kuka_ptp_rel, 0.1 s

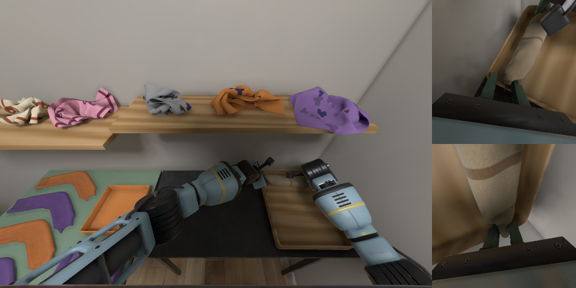R joints 43 30 -18 85 3 -83 -82, 566 -449 31, 37 -44 -82, 93 16 33, 19. L joints 76 -16 -78 42 46 -34 -19, 576 -226 46, 43 -57 -70, -90 -27 -33, 30. Torso joints 458. Base. Head 0 42. Camera 166 0 621, 74 0 -67, 0 -100 0

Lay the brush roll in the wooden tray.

R: GRIP(36.9)
